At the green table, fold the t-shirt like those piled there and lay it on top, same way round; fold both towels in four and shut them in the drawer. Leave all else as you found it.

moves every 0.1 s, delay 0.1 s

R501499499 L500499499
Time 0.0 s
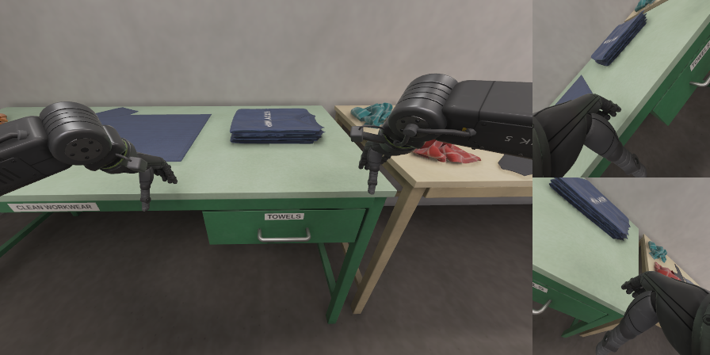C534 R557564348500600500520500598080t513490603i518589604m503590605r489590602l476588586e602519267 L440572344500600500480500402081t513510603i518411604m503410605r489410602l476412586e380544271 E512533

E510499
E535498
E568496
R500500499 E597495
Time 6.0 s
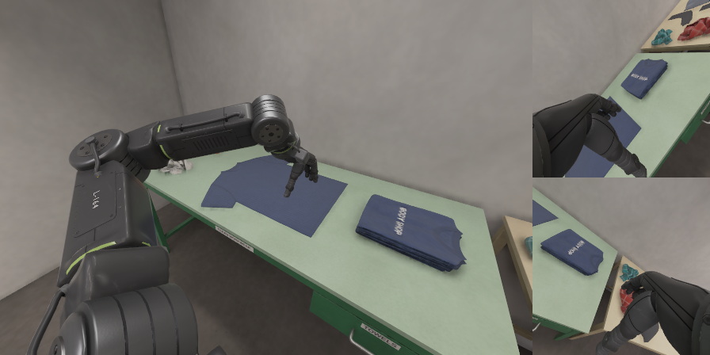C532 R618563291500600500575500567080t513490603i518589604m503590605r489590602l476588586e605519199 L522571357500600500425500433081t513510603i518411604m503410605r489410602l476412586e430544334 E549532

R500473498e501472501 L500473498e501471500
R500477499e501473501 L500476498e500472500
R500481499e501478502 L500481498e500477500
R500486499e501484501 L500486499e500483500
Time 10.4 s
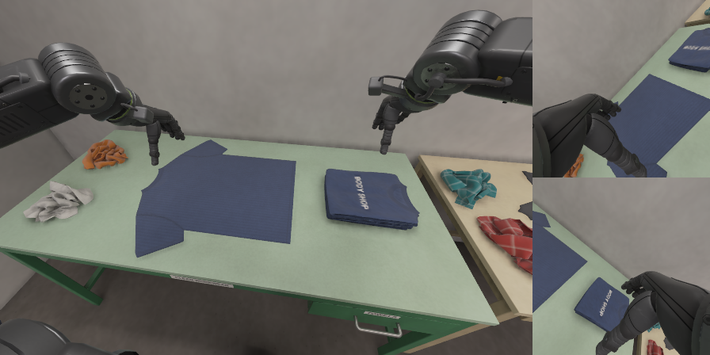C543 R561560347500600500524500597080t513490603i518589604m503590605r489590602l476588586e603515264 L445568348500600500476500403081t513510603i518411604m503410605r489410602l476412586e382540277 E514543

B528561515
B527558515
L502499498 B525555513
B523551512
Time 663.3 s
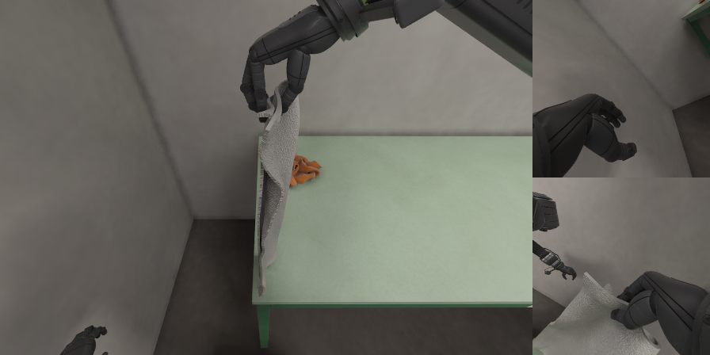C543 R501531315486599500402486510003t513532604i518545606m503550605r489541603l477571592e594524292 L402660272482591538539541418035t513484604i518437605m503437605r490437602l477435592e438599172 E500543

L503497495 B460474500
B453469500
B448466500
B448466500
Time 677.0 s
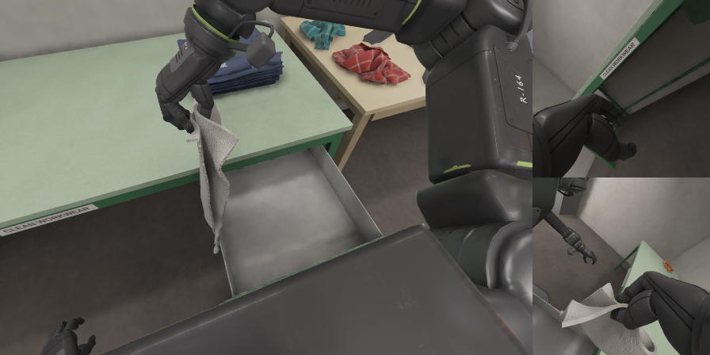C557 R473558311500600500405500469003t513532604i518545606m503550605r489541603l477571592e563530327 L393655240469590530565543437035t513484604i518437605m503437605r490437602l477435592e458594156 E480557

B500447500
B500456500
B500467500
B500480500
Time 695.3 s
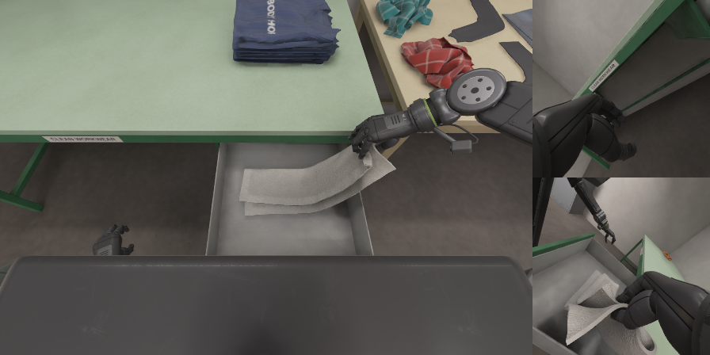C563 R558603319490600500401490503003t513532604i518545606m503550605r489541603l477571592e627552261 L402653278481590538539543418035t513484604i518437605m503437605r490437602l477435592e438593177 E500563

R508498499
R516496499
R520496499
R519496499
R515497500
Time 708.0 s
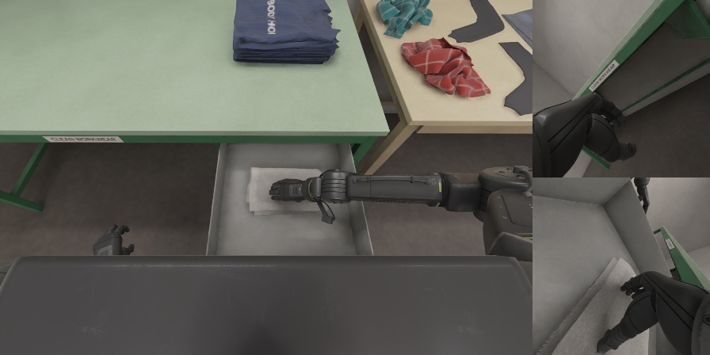C563 R517657313498595531400498501080t513493604i518585605m503586605r489586602l477584588e606583283 L402653278482590538539543418035t513484604i518437605m503437605r490437602l477435592e438593178 E500563

R500501508i500501500
R500501512
R501501514
R501501517
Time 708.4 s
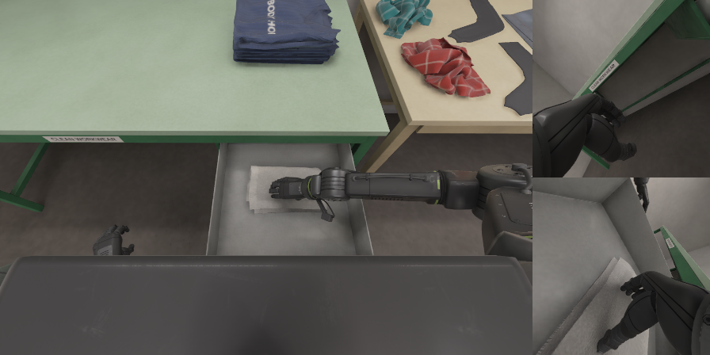C563 R517657315498595531400498501080t513493604i518585605m503586605r489586602l477584588e605582285 L402653278482590538539543418035t513484604i518437605m503437605r490437602l477435592e438593178 E500563

R501501519
R500501520e492491515
R500501521
R500500516
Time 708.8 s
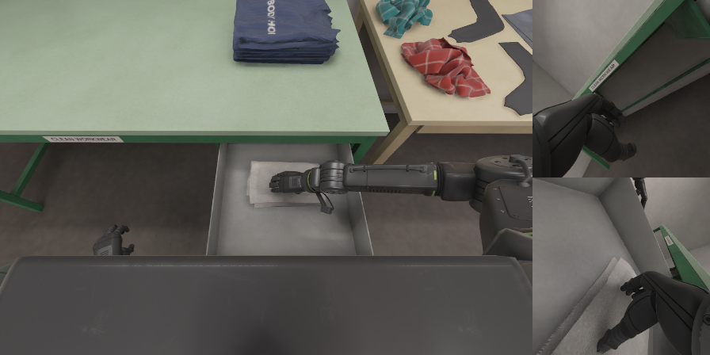C563 R517657320498595531400498501080t513493604i518586605m503586605r489586602l477584588e603580288 L402653278482590538539543418035t513484604i518437605m503437605r490437602l477435592e438593178 E500563

hold
hold
R501501502
hold
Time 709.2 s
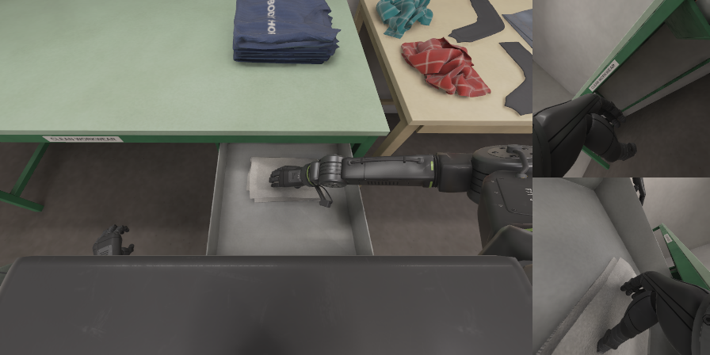C563 R517657324498595531400498501080t513493604i518586605m503586605r489586602l477584588e602578291 L402653278482590538539543418035t513484604i518437605m503437605r490437602l477435592e438593178 E500563

hold
R500501508t500499500
R500501514
R500501519
R501500519
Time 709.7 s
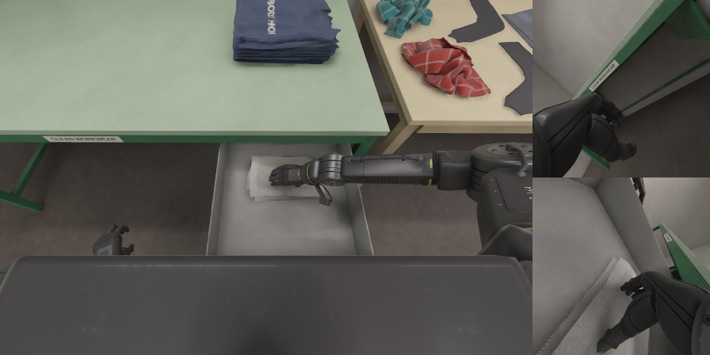C563 R517657326498595531400498501080t513493604i518586605m503586605r489586602l477584588e601577292 L402653278482590538539543418035t513484604i518437605m503437605r490437602l477435592e438593178 E500563

R501500518
R501500517
R500501514
R500500512t500499500
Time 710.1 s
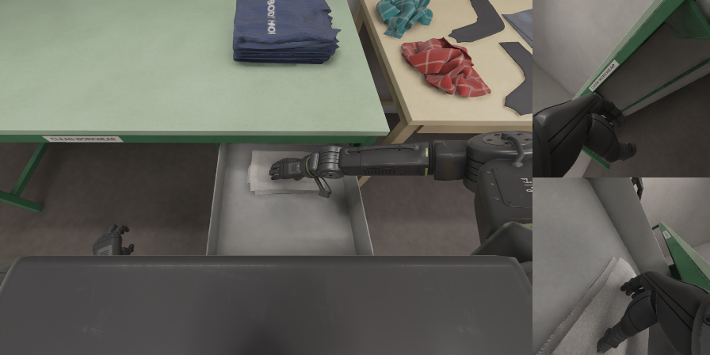C563 R517657331498595531400498501080t513493604i518585605m503586605r489586602l477584588e599574296 L402653278482590538539543418035t513484604i518437605m503437605r490437602l477435592e438593178 E500563

R500500508
R501500506t500499500
hold
Rt500499500
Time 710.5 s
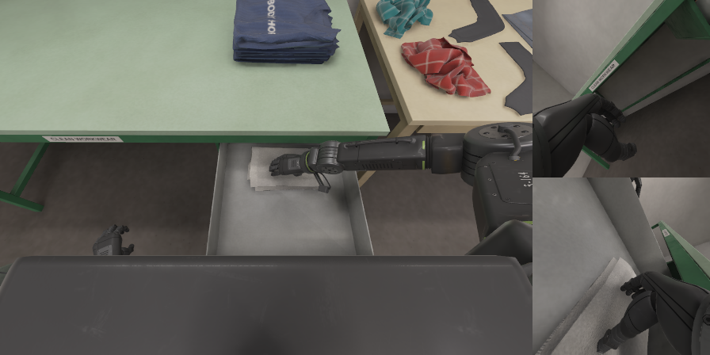C563 R517656334498595531400498501080t513493604i518586605m503586605r489586602l477584588e597573298 L402653278482590538539543418035t513484604i518437605m503437605r490437602l477435592e438593178 E500563

hold
hold
R500494500t500505500i500495500m500494500r500495500l500495502 L500499500t500502500i500498500m500498500r500498500l500498500
R500487499t500511500i500489500m500489500r500490500l500490504
R500482498t500512500i500488500m500488500r500489500l500489503 L500498501
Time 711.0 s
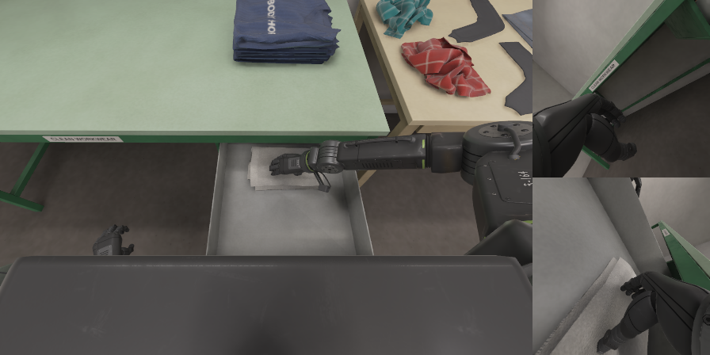C563 R517656334498595531400498501079t512494604i518585605m503585605r489585603l477583588e597572298 L402653278482590538539543418035t513485604i518437605m503437605r490437602l477434592e438593178 E500563

R500479496500501501500t500511500i500489500m500488500r500489500l499489501 L500497502
R501477494498505502500t500512500i500489500m500488500r500489500l499498500 L501495505500502500500
R502476491497509504500t501515499i500492500m500496500r500493500l499499499 L503494508500504500500
R504475489496512506500t500501500i500499500m500499500r500499500l500503499 L507491513500505500500
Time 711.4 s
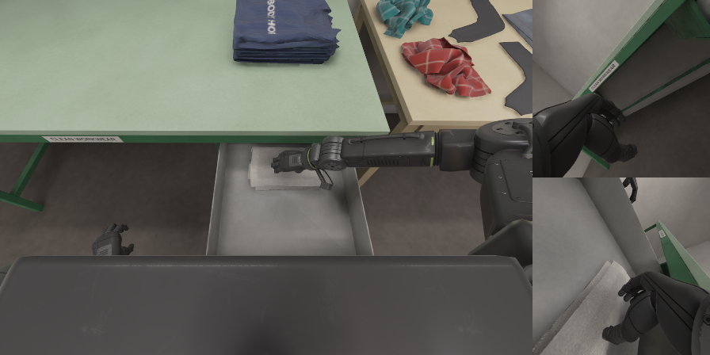C563 R517650333498595531400497503049t512508605i517570606m503569605r489570603l477568593e599570297 L402652279482591538539542418038t512486604i518435605m503435605r490435602l477433592e437593177 E500563

R505475486495514507500t500501500i500498500m500498500r500498500l500497499 L510489518500506500500
R508474484495514507500t500512498i500492499m500494499 L513486523500507500500
R509474483495514507500t500501500i500498500m500498500l500499500 L515485527500507500500
R511475483495515507500m500499500l500499500 L517483529500507500500
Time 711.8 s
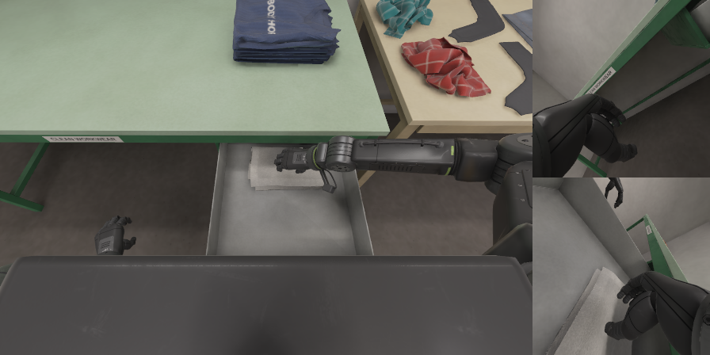C563 R519643329496596526402491517036t513516604i517564605m503565605r489567603l477567591e606571290 L404649284484591539533542416038t512486604i518435605m503435605r490435602l477433592e431592179 E500563

R511477484495515507500i500503500 L518483530500507499500
R512480486495515507500l500499500 L518483529500507499500
R512482490496515506500 L518483527500507499500
R512485494498516506500 L516484525500506500500
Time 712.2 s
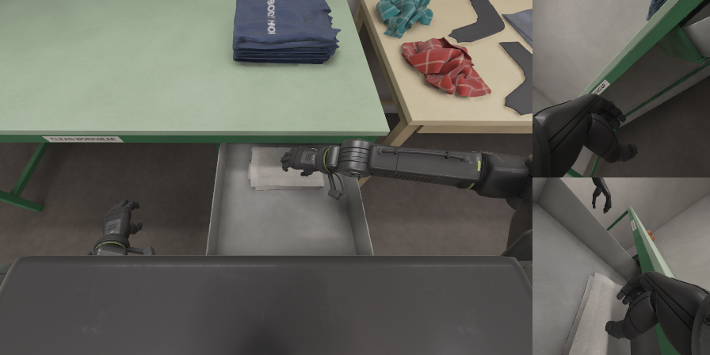C563 R522635324492597522407485533037t513514604i517564605m503564605r489566603l477566592e613572282 L410644294487591540527542413038t512486604i518435605m503435605r490435602l477433592e423594184 E500563

R512487496500518506500 L516485524500506500500
R513488498501519506500 L515485523500506500500
R514488499502520506500 L515485522500506500500
R515489500502520506500 L515485521500506500500
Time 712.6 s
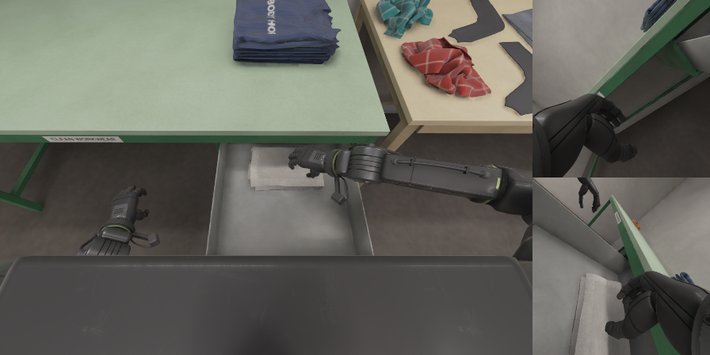C563 R526631323490597522416480550038t513514604i517565605m503564605r489566603l477567592e617573275 L415639302490591541522542412038t512486604i518435605m503435605r490435602l477433592e416597190 E500563

R515489500502520506500 L515485521500506500500
R516490500502520506500 L515485521500506500500e477503525
R516490500502520505500 L515485521500506500500e478503526
R517492500502520505500 L516485521500506500500
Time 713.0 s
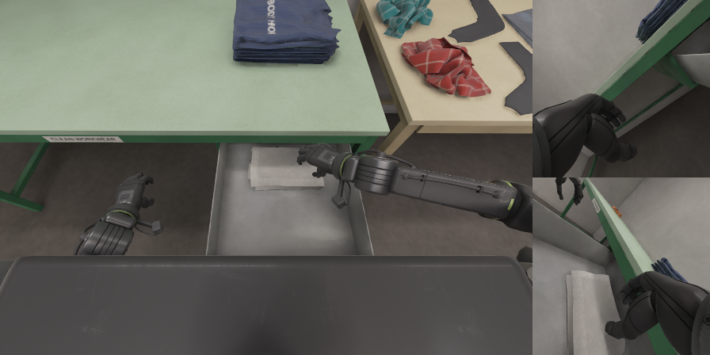C563 R530627323489596526430474566038t513514604i517565605m503564605r489566603l477567592e619575268 L419635309492591541516542410038t512486604i518435605m503435605r490435602l477433592e409599197 E500563

R518492501503520505500 L516485520500506500500
R519493502503520505500 L516485520500506500500
R520493502503520506500 L516485519500507499500
R520494503502520506500 L516485519500507499500
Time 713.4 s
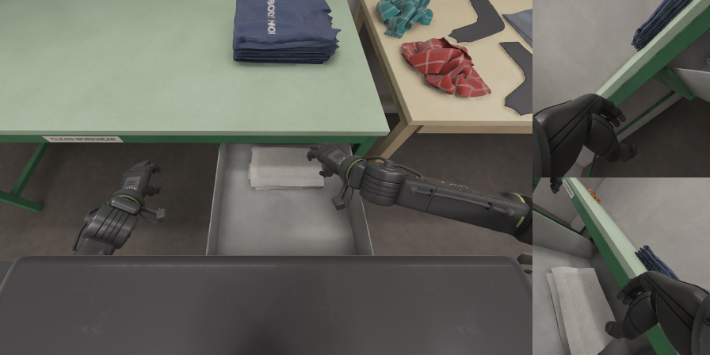C563 R536625324490595530447469579038t513514604i517565605m503564605r489566603l477567592e621576263 L425630315495591541510541410038t512486604i518435605m503435605r490435602l477433592e404600205 E500563

R521495504502520506500e503498492 L516485519499506500500
R521497505502520505500 L516485519499506500500
R521498505502519505500 L515486517500506500500
R515498504502514504500 L511489512
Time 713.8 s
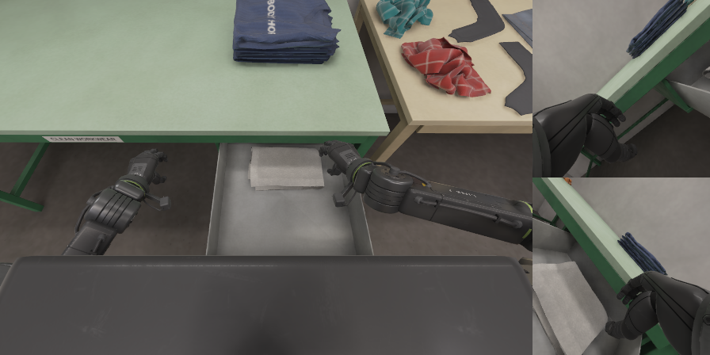C563 R543623325491593534468465588038t513514604i517565605m503564605r489566603l477567592e622575259 L430626322498591541504541409038t512486604i518435605m503435605r490435602l477433592e399601214 E500563

R509499502501509502500
L503496502500501500500
hold
hold
